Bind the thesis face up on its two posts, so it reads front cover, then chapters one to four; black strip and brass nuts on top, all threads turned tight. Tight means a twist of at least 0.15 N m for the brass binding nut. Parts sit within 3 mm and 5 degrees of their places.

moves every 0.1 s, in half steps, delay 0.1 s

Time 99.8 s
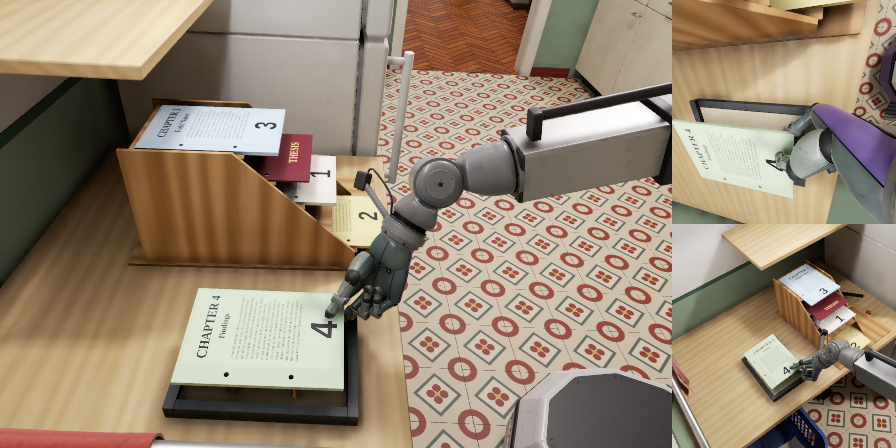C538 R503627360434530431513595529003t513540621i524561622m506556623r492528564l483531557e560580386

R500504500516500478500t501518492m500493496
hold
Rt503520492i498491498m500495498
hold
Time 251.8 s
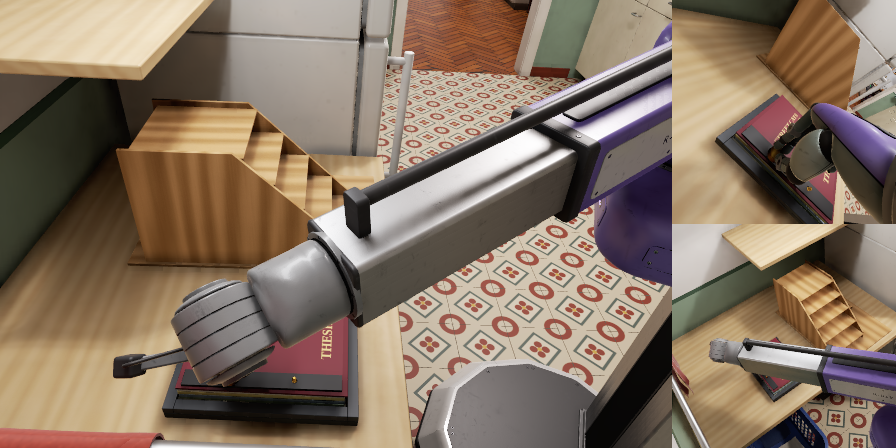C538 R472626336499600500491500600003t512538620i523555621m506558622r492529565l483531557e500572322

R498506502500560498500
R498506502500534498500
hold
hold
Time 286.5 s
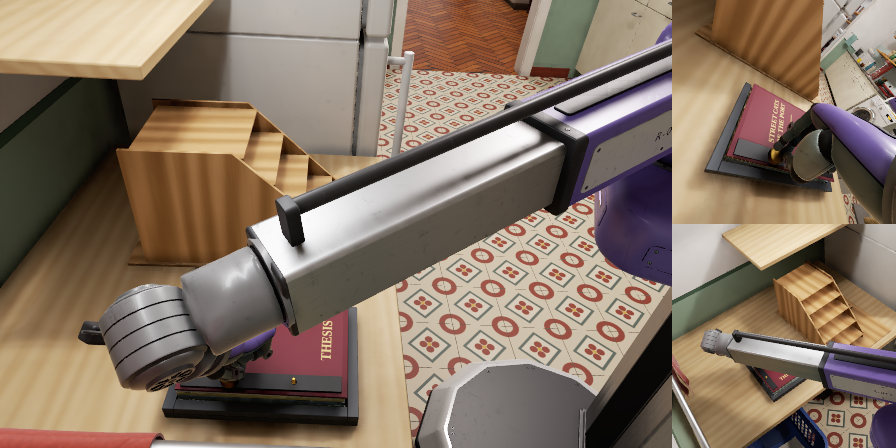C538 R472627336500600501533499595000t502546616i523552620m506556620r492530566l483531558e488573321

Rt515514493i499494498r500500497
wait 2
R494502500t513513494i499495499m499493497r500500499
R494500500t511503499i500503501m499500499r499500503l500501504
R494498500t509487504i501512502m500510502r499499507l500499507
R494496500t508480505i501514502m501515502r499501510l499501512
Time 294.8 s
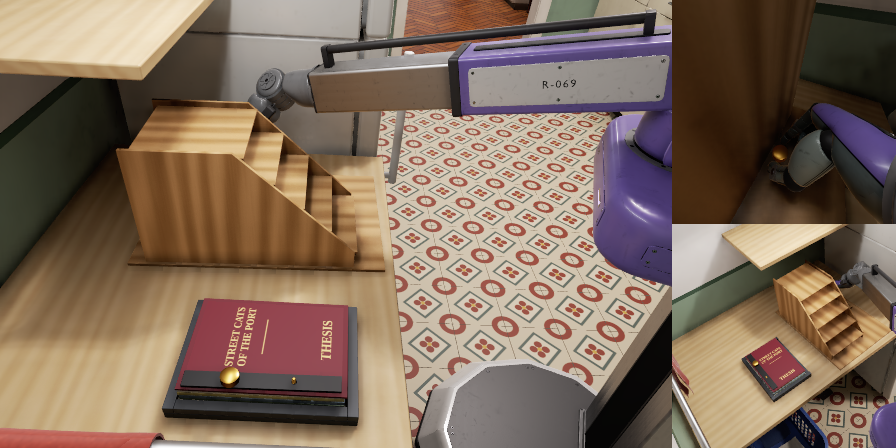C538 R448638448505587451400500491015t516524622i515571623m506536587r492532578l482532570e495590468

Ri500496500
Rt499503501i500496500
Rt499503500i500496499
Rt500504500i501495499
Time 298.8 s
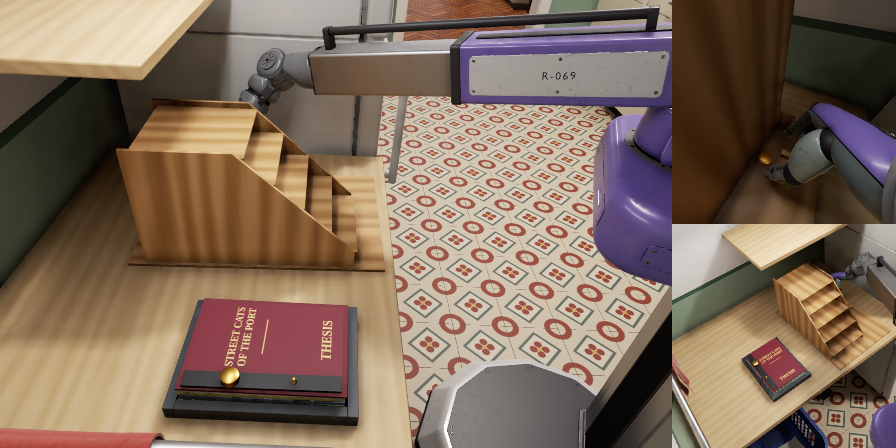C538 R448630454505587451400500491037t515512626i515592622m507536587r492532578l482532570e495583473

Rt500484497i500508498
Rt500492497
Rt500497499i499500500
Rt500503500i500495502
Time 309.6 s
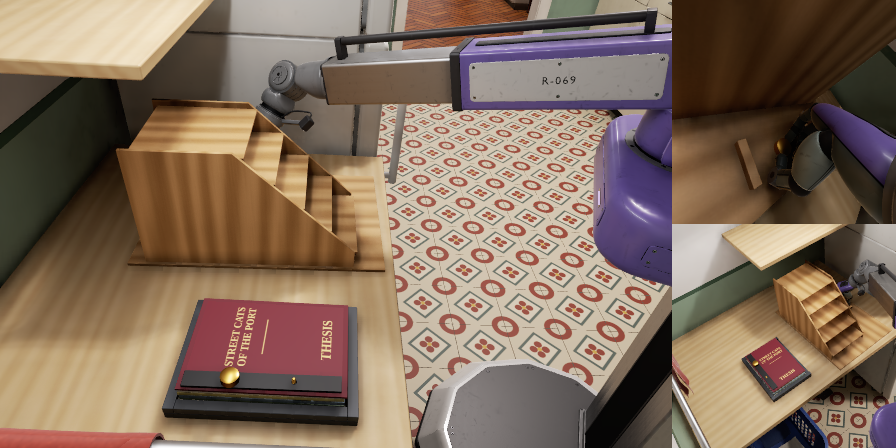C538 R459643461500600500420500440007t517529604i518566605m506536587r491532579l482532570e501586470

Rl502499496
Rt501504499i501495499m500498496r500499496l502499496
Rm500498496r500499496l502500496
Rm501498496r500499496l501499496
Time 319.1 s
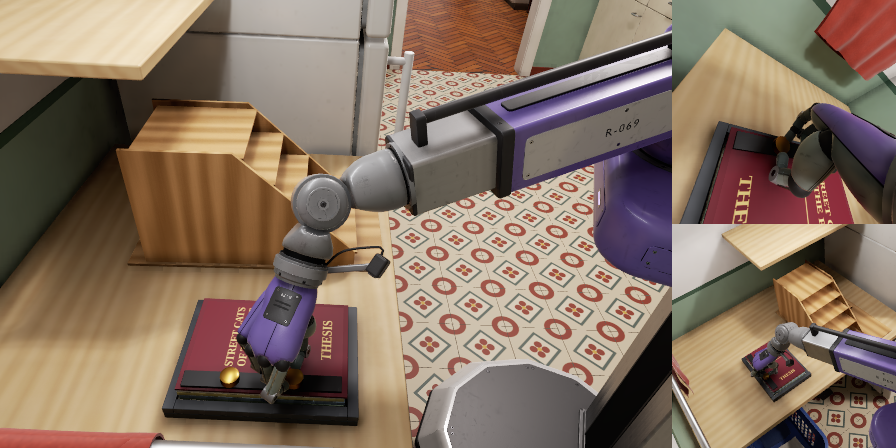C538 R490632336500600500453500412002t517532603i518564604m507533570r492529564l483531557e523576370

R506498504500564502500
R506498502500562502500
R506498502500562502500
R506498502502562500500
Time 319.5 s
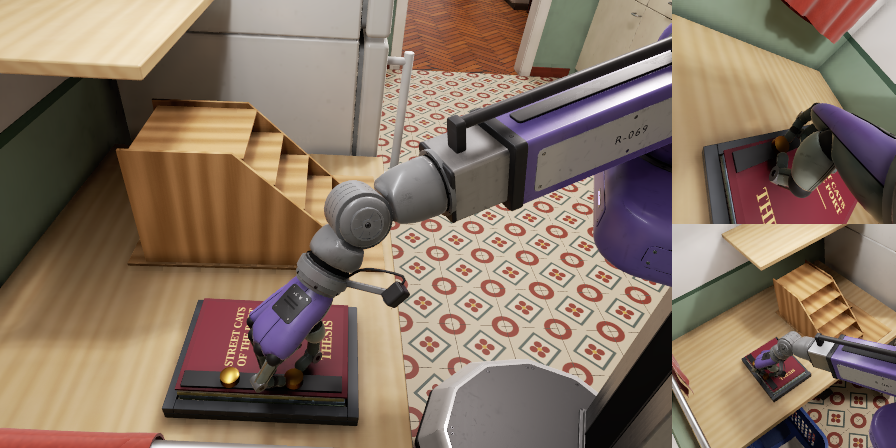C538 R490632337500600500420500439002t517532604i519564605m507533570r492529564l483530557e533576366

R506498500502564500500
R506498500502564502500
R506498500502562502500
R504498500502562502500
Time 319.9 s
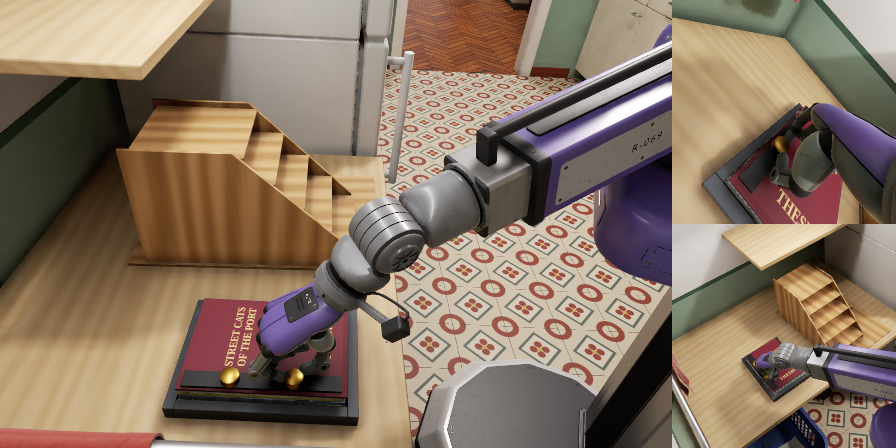C538 R491632337501600500402501478001t516532604i519563605m507533570r492529564l483530557e539575358

R504498498500562502500
R504498498500564502500
R504498498502564500500
R504498498502564500500
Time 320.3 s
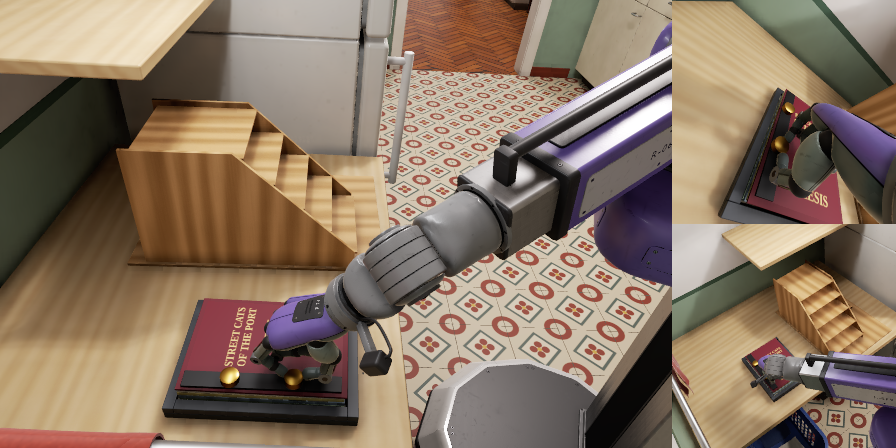C538 R492632337500600499402500521002t516531604i519563605m507533570r492529564l483530557e541576348

R502498498502562500500
R502498498502562500500
R502498498502564500500
R500498498502564500500
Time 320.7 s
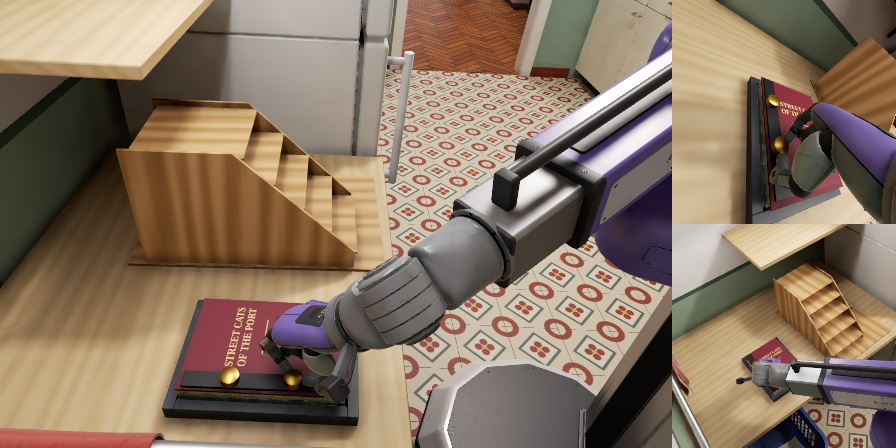C538 R493632337500600499420500560002t516531604i519563605m507533570r492529564l483530557e538576338

R500498498502562500500t503505498i500496498
R500498496502562498500
R500498498500562498500
R498498498500564498500
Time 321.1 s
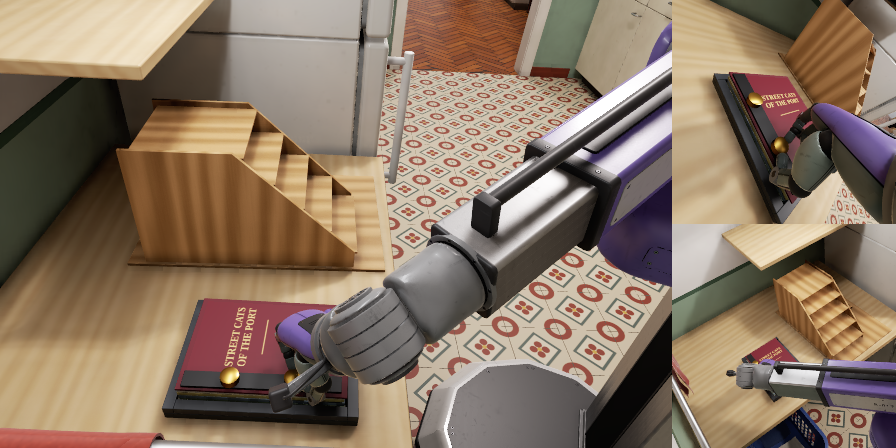C538 R494632336499600500453500588002t517531604i518563605m507533570r492529564l483530557e530576328

R498498498500564500500
R496498498502564498500
R496498500502562498500
R496498500500554498500
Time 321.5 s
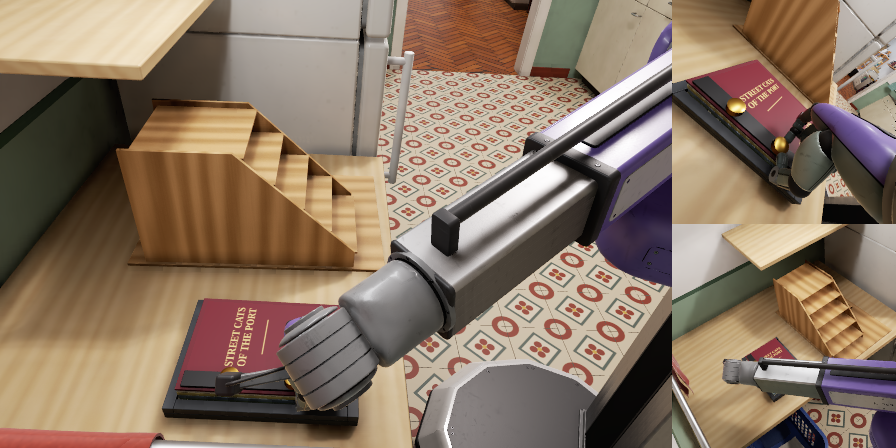C538 R494632335499600500495500600002t517531604i518563605m507533570r492529564l483530557e520577323

R496498502500542500500
R496498504500524498500
R496498504500510498500
hold
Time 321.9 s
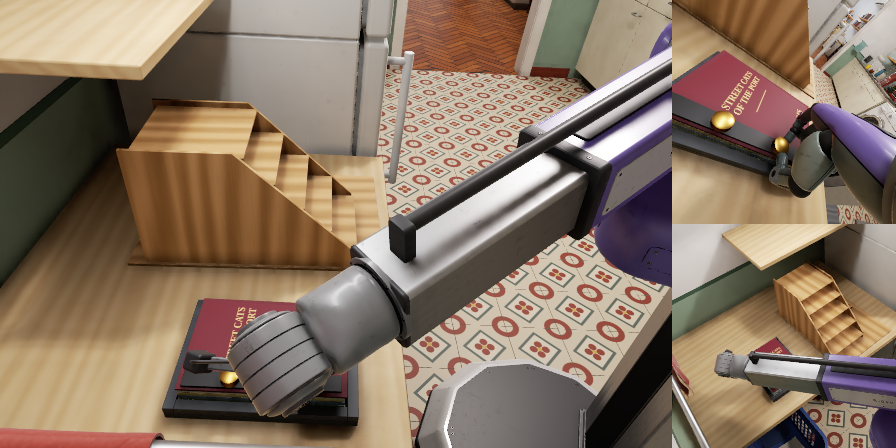C538 R494632334499600500524500597002t517531604i518563605m507533570r492529564l483530557e512577321

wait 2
Rt503504498l500501500
Rt501502499i500498499l501500500
Rt500499500i500501500r500500501l500499500
Rr500500501l500499500
Ri500501500
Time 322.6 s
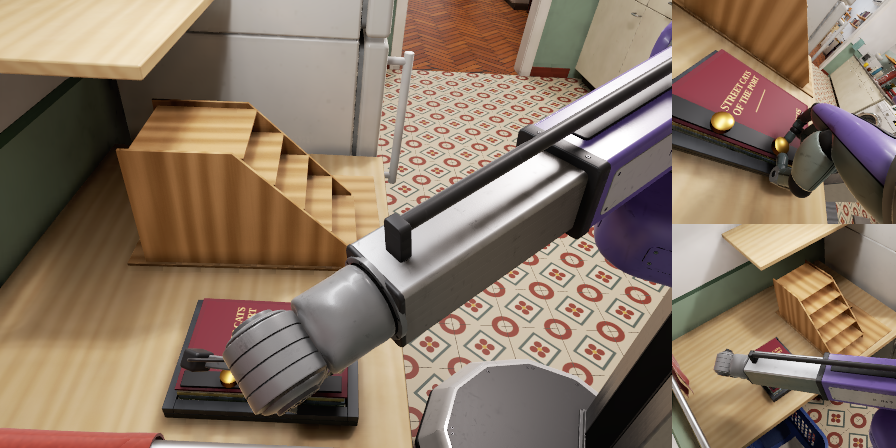C538 R494632335500600500525500597002t516531604i518564605m507533570r492529564l483530557e511577321

Rt501499500i500501500r500500499
Rt501498500i500502500
Rt500494501i499506500m500500503r500500502l501500502
Rt500490501i499508500m500501508r500499505l500501508
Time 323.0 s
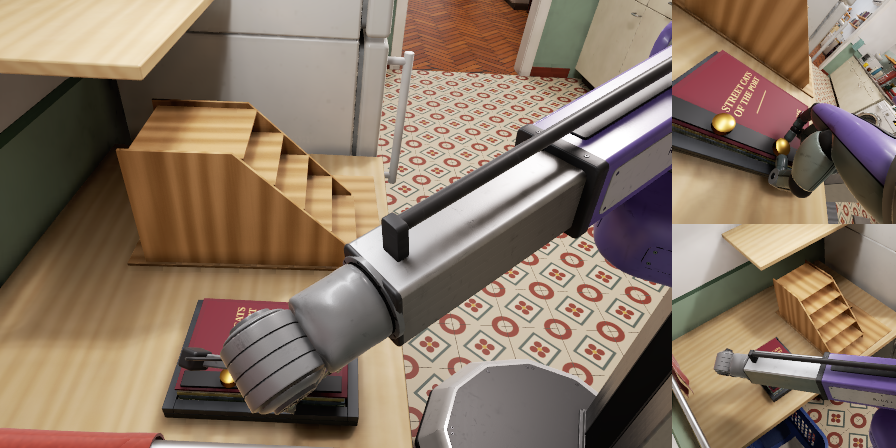C538 R494632335500600500525500597006t516529605i518566605m507533570r492529564l482530557e511577321

Rt500492500i499506500m499502509r499501510l500501507
Rt501497499m499502509
Rt501501499m499502508l500502507
Rr500502504l500502507
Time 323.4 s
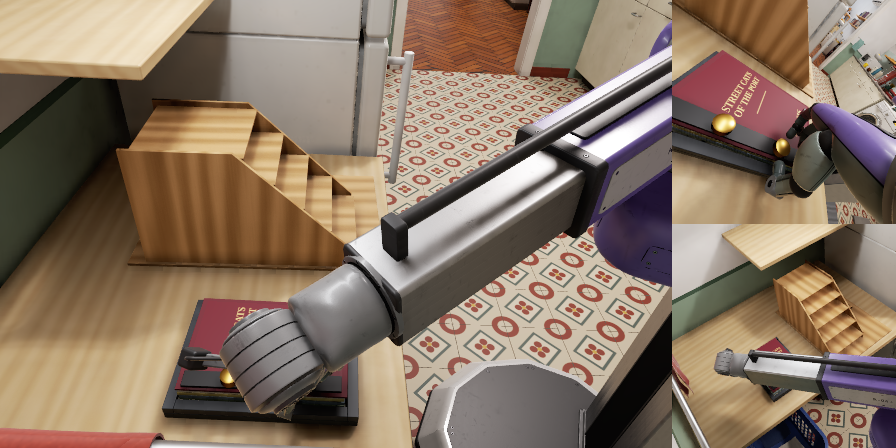C538 R493632335500600500525500597018t517521605i517573605m506534580r492530574l482531564e511577321

Rm500501505
Rm500501503r500501502
hold
Rl500500501
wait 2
R502490502
R502478502
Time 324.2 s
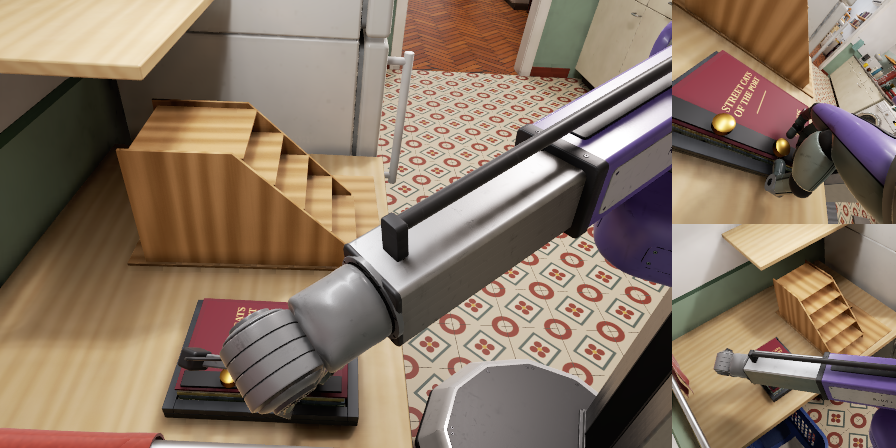C538 R494632335500600500525500597018t517522604i517573605m506536586r492531578l482532570e511577321

R502460502
R500446502
R500446500
R502458500
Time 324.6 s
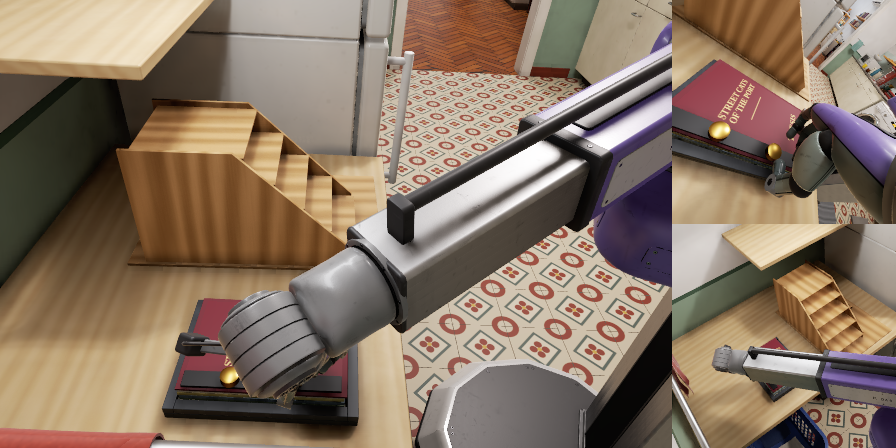C538 R494625335500600500525500597018t517522604i517573605m506536586r492531578l482532570e511571322

R502474500
hold
hold
hold
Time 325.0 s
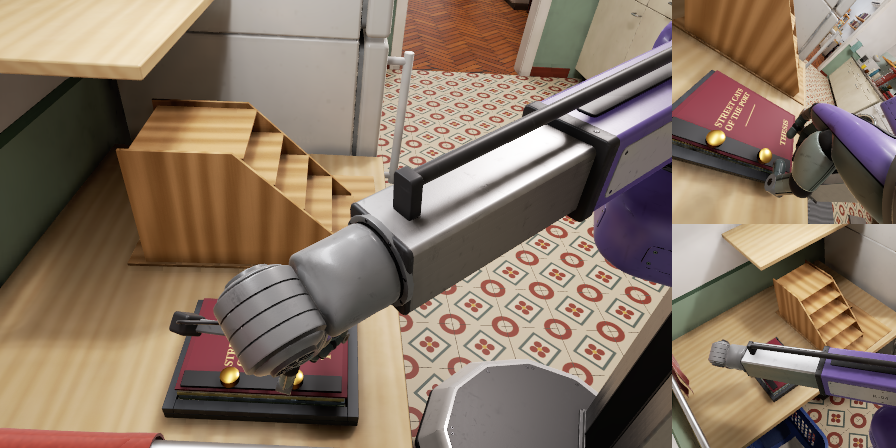C538 R494620335500600500525500597018t517522604i517573605m506536586r492531578l482532570e511566321

hold
Ri500500501
Rt500497505i500505507m500503505
Rt502489512i501515513m499514522
Rt501478516i503524513m498541535
Rt497475512i504521507m500560530
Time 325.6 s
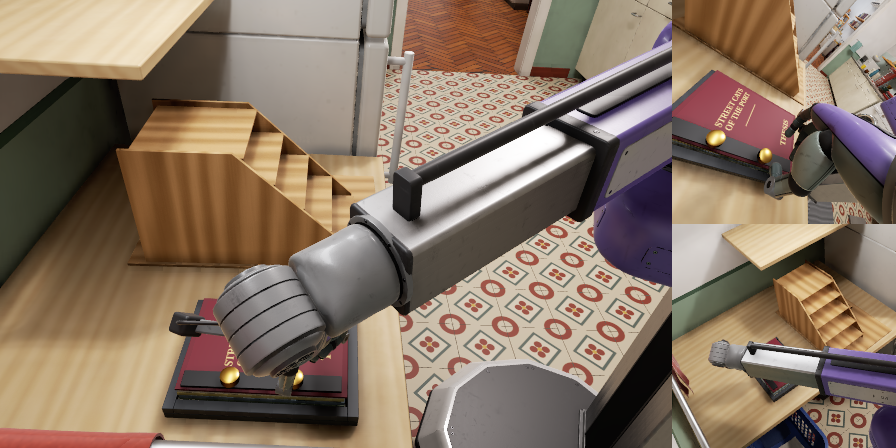C538 R494620335500600500525500597033t518515613i517584616m505543601r492531578l482532570e511566321

Rt497479506i505514501m501548515
Ri505507499m501530502
Rm501514499
Rt499498499
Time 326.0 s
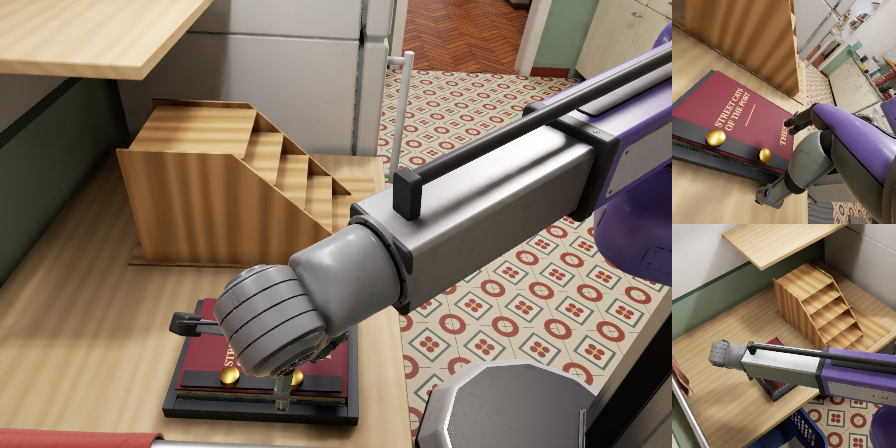C538 R494620335500600500525500597093t516491622i523603619m506600623r492531578l482532570e511566321

R500498502500498500500t499502500i500498501m500497500
R500498502500490500500t499506500i500495502m500491500
R500498502500476500500t500509500i500492502m500489500
R502498502500458500500t500511500i500491503m500490500
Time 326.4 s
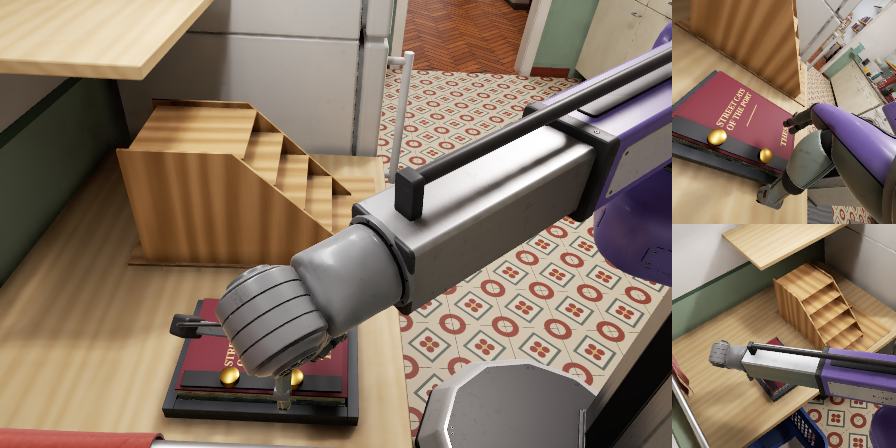C538 R493620335500600500521500598090t515494622i524600620m506598623r492531578l482532570e511566321

R502498502500440500500t500511500i500490502m500490500
R500498502500426502500t500511500i500492502m500489500
R500498502500420502500t500510500i500492501m500489500
R500498502500418502500t500508500i500491501m500489500
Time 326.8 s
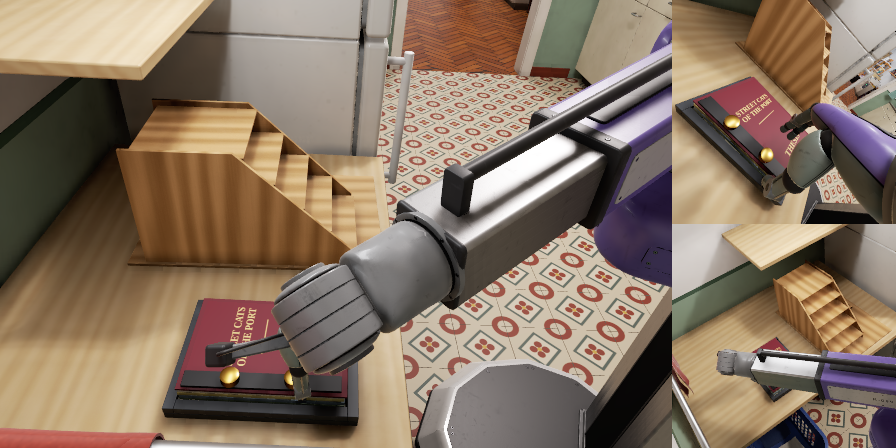C538 R493620335500600500478500598064t515508622i524589623m506585623r492531578l482532570e521566323

R500498500500418502500t500506500i500490500m500489500
R500498502500416502500t500506500i500491500m500494500
R500498502498416500500t500506500m500495500
R500498502498414500500t500507500i500493500
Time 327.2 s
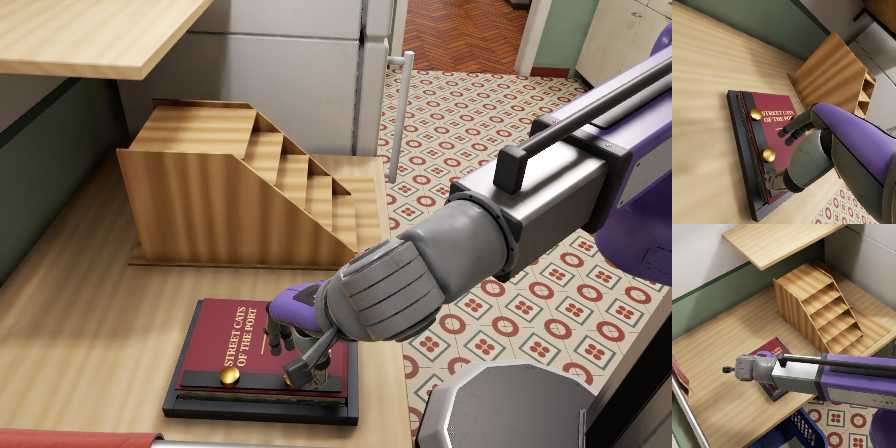C538 R493620335500600501428500570044t515516622i524577623m506573623r492531578l482532570e534566331

R500498502498412502500t500507500i500494500
R500498502498412502500t500500499i500494499m500497499
R500498502498416502500t500499500i500498500m500499500
R500498504498424502500t500502500
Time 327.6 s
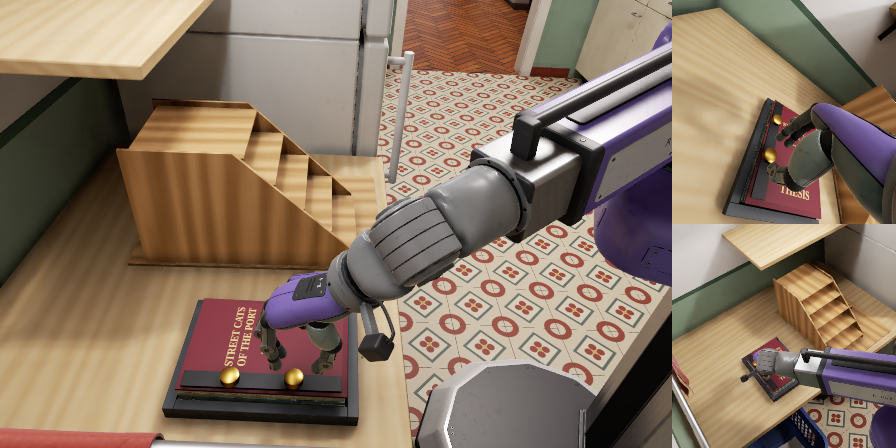C538 R493620335501600501401500517034t515521622i524570623m506570623r492531578l482532570e541565345

R500498504498428502500t500504500i500499500m500499500
R500498504498434500500i500501500m500501500
R500498502498438500500i500501500
R500498502498440500500i500501500m500501500
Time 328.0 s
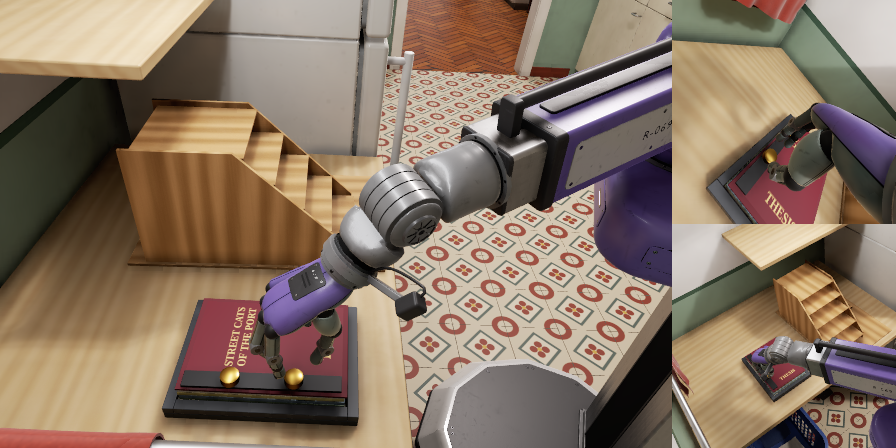C538 R493620335500600501405500468031t515524622i524570623m506570623r492531578l482532570e541565357

R500498502498438500500
R498498502498436500500
R498498502498430498500
R498500502498424498500
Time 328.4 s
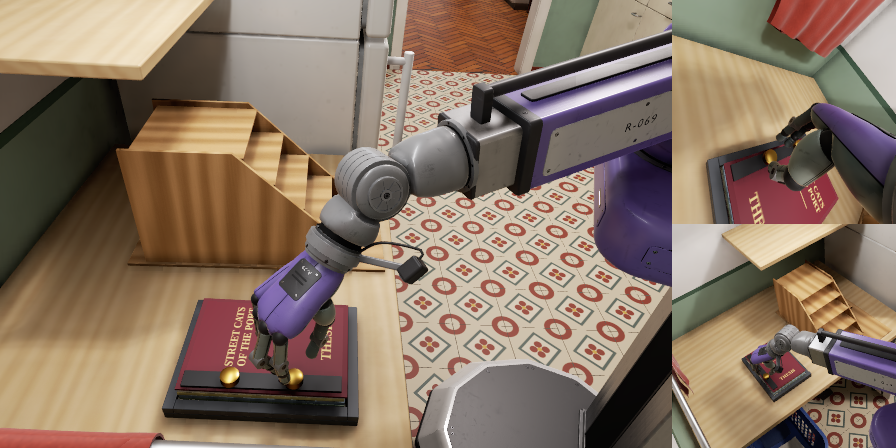C538 R493620335499600501428500431031t515524622i524571623m506571623r492531578l482532570e535565365

R500500502498418498500
R500500502498414498500
R500498502498416498500
R498498502498416498500
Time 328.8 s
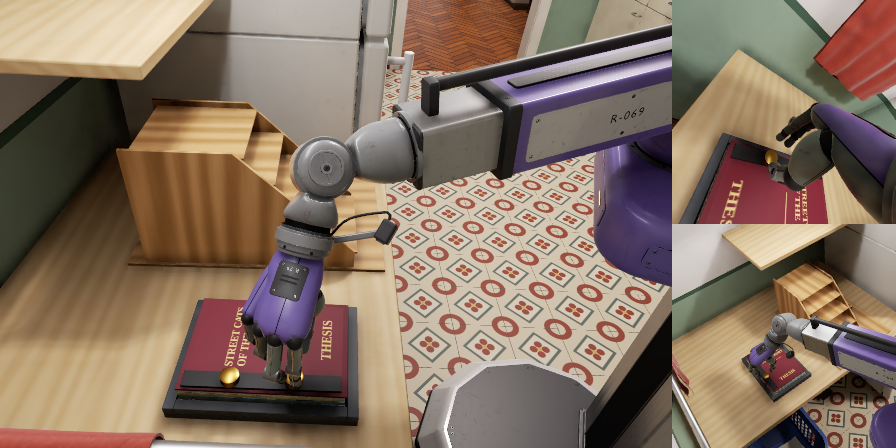C538 R492620335499600501476501403031t515524622i524571623m506571623r492531578l482532570e522566369

R500498502498418498500
R498500502500420498500
R500500502500420498500
R500500502500416498500
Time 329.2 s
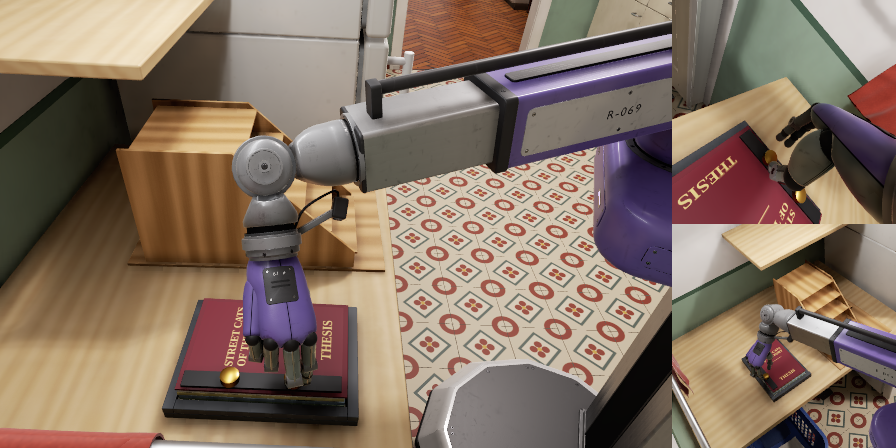C538 R492621335499600500531501405031t515524622i524571623m506571623r492531578l482532570e507566368

R500500502500414498500
R498502502500412498500
R500502502502414498500
R500502502502424498500
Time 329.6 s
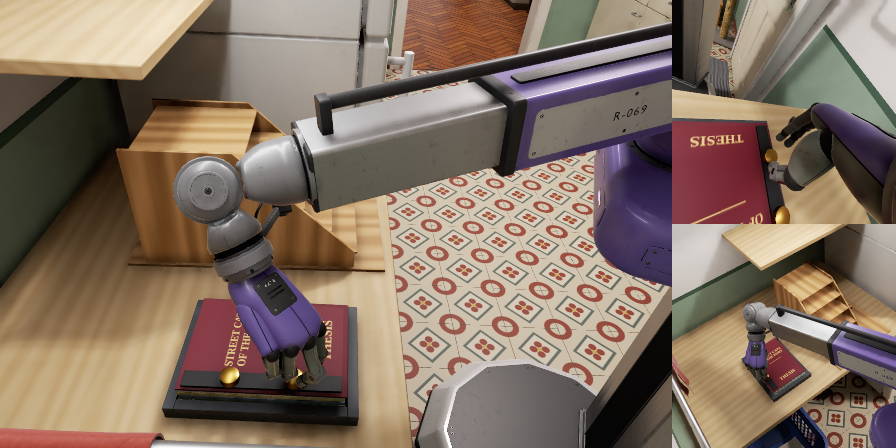C538 R492621335499600499579501439031t515524622i524571623m506571623r492531578l482532570e493567359

R500504502502438498500
R500510502500460498500
R502516500500478498500
R502518502
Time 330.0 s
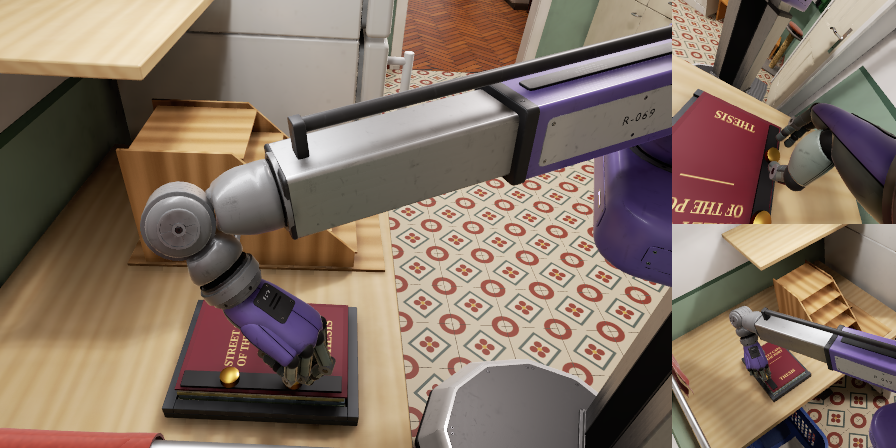C538 R492623335500600499596500473031t515524622i524571623m506571623r492531578l482532570e488569349

R500514502502498500500
R500508502
hold
hold
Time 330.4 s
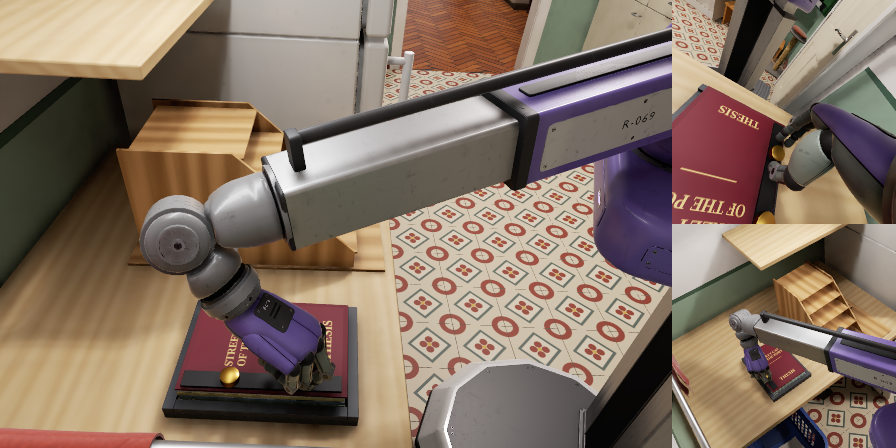C538 R492626335500600500597500475031t515524622i524571623m506571623r492531578l482532570e487572348

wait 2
R502496502
hold
R502494500
R502496500
R502500500
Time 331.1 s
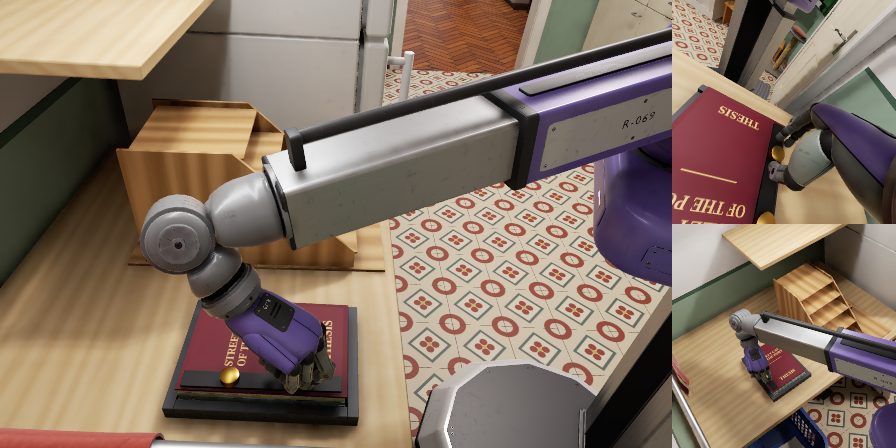C538 R492626335500600500597500474031t515524622i524571623m506571623r492531578l482532570e487571348

R502506502t500502500i500498500m500498500
R502506500t500505500i500494500m500494500
R502506502
Rt500505500i500494500m500494500
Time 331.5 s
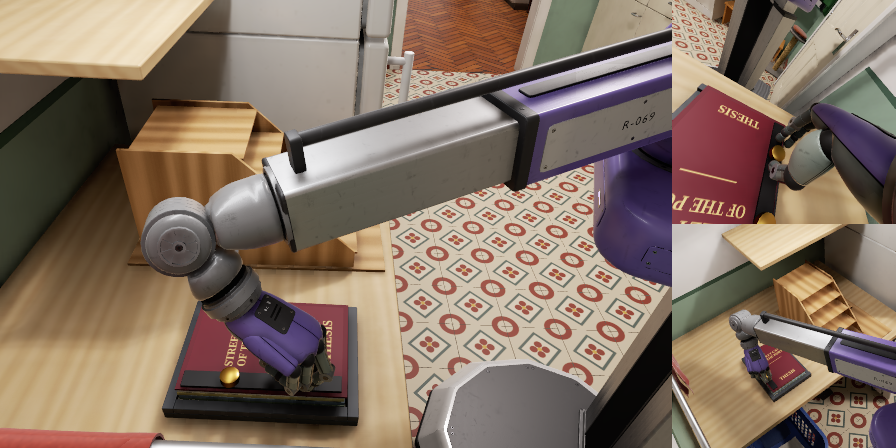C538 R492627335500600500597500474027t515526622i524568623m506569623r492531578l482532570e487572348

Rt500504500i500494499m500494500
Rt500504500i500494499m500494500
R502498500500502500500t500501500i499500500m500498499
R500498500500516500500t500508497i499498499m500496497r500500499l501500499
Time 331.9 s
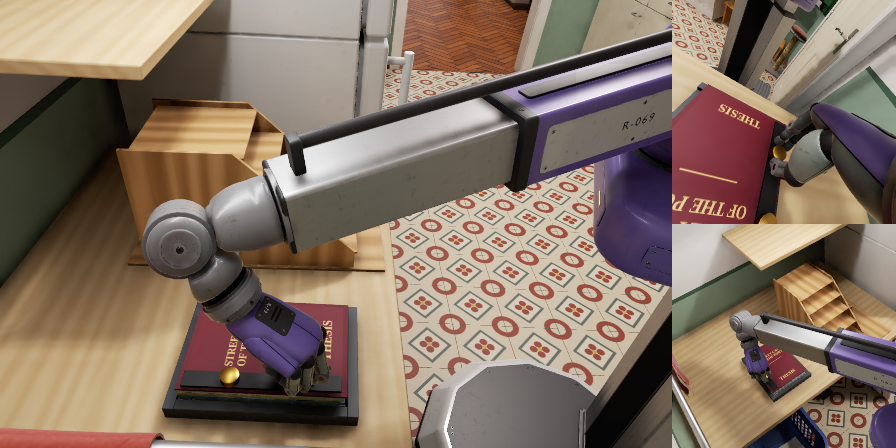C538 R492627335500600500597500474018t515529622i524562623m506563624r492531578l482532570e487573348

R500498502500536500500t501515494i498494498m500493496r500499496l501499496
R500500502500562500500t502519493i499491498m500490496l502499496
R502498500498580502500t502517494r500499496l502499496
R502498500498590502500i498491498r500499496l502500496
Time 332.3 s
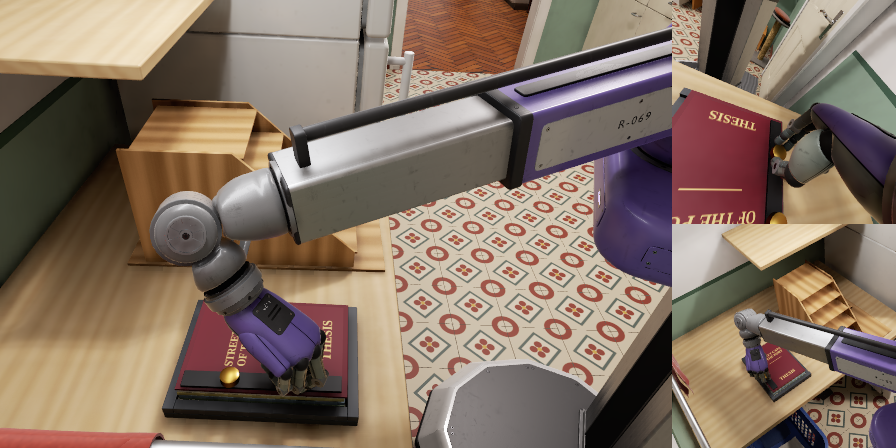C538 R492627335500600501588500453016t515532621i524563623m506563623r492531575l483531567e489573353

R502498502498592500500i498491498r500499496l501499496
R502498500498592500500r500499496l501499496
R502498500500594502500r500499496l500499496
R500498500500592502500t503517494r500499496
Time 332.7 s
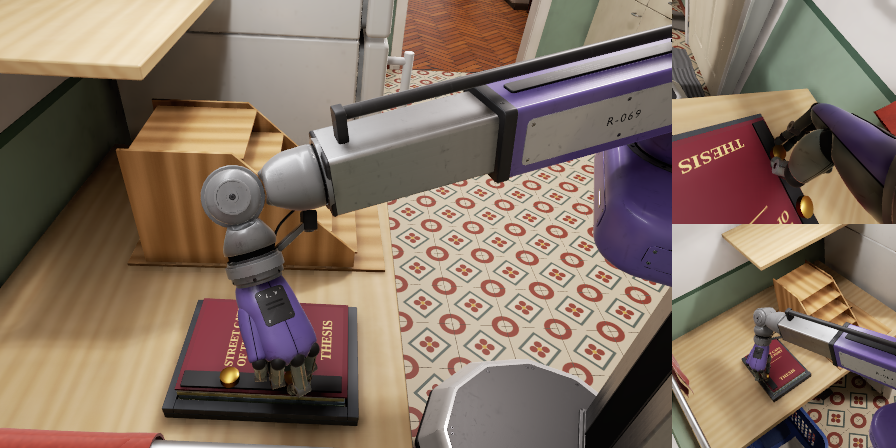C538 R492627335501600500543500410016t515531622i524562623m507563623r492530571l484530562e500573365

R500498502498592502500r500499496l500500498
R500498502498592502500r500499496l500501498
R502498502500592502500
R500498502500590502500
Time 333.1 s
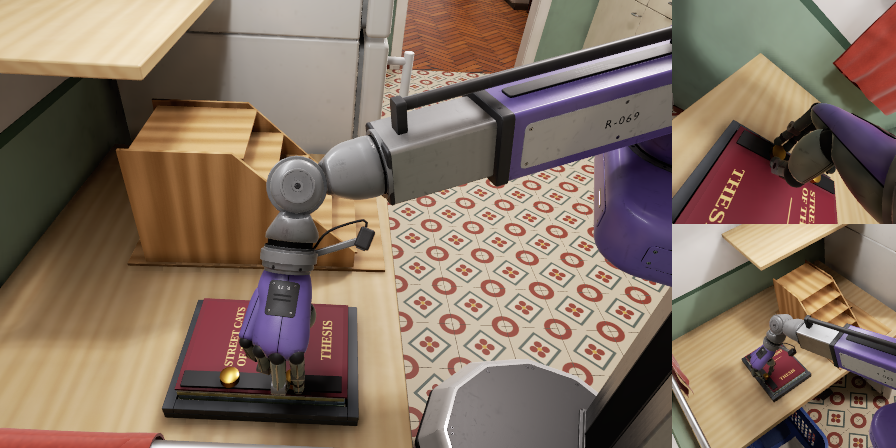C538 R492627335501600500480500402016t516531622i524562623m507562623r492528567l483530558e517572370

R500498502500590502500r500500497
R500500502500590502500
R502500502500592502500
R502498500500592502500
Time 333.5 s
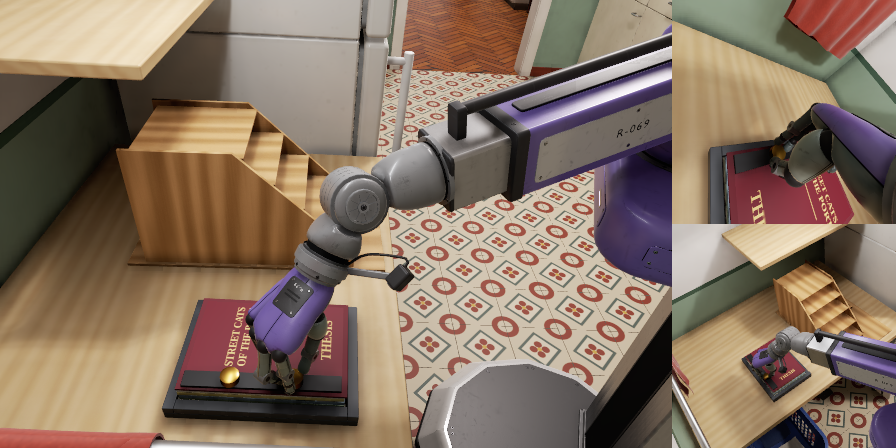C538 R492627335501600500426501432016t516531622i524562623m507562623r492528565l483531557e532571366

R500498500500592502500
R500500502502592500500
R500500502502594500500
R500500502502594500500
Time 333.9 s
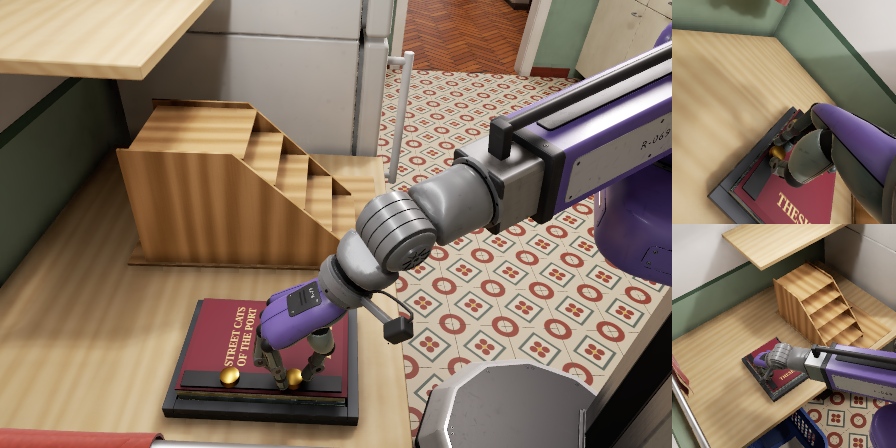C538 R492627335500600500401500489016t516531622i524561623m507562623r492528565l483531557e540571354

R500500502502594500500
R500500502502594500500
R500500502502594500500
R500500502502594500500
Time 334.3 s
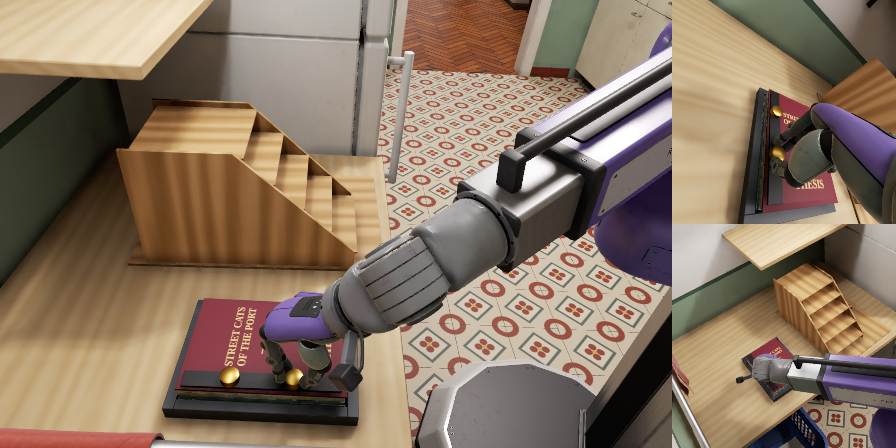C538 R492627335500600499414500551016t515530622i524561623m506562623r492528565l483531557e538572339

R500500502500594498500
R502500502500594498500
R502500502500592496500
R502500502502594496500
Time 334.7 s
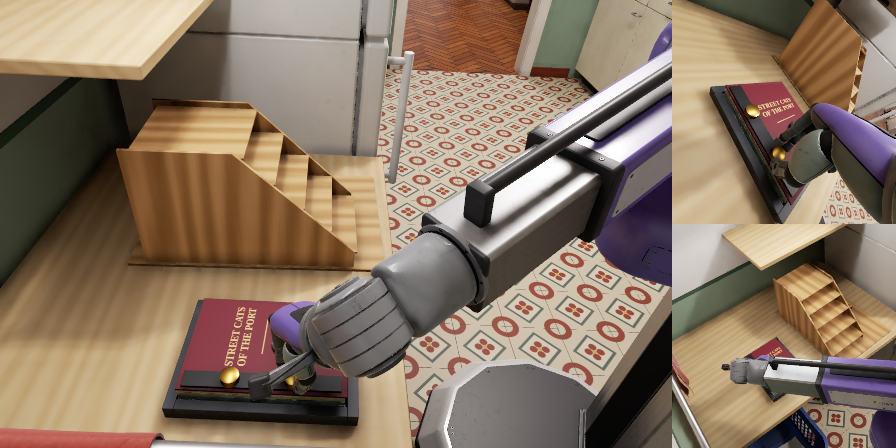C538 R492627335498600499462500592016t514530622i524560622m506562623r492528565l483531557e527572326

R502500502500590496500
R502502502500580496500i499495499m499493497r499501498
R500504502500562496500t501509497i499498499m500496498r499501499
R500506502500536496500t501508498i500498499m500496499r499501500l501500502
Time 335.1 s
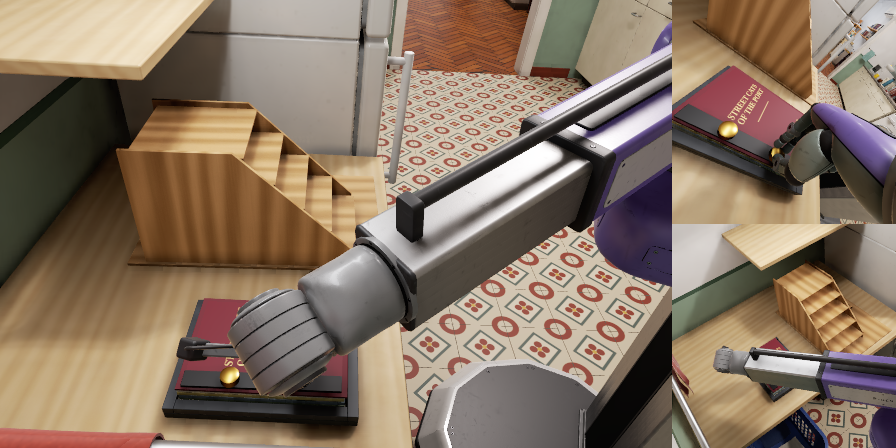C538 R492626335498600500521500598007t515536620i523557622m506558621r492528564l483531557e511572322

R502506502
Rt502510497i500497499m500495499r500501500l501500503
hold
Rt502512496i499497500m499494498r500500498l500500501
